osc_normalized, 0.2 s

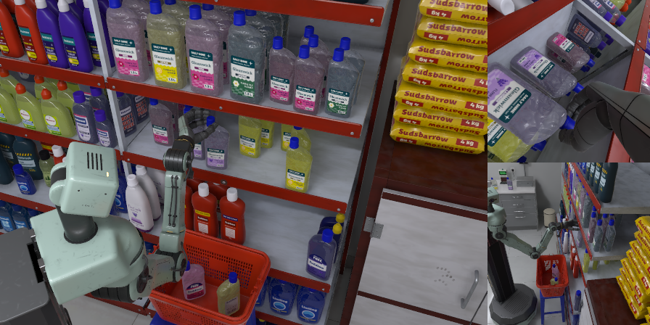R 578 515 1279, 98 21 -4, -21 98 0, 25, tips 19 35 148, 28 79 150, 5 78 150, -16 72 145. Base. Camera -6 -753 2247, 38 67 -64, 87 -50 0

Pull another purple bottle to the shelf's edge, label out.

[-0.116, 0.051, -0.004, 0.010, -0.010, -0.062, 0.83, 0.000, 0.000, 0.000, 0.000, 0.000, 0.000, 0.000, 0.000, 0.000, 0.000, 0.000, 0.000, 0.000, 0.000, 0.000]
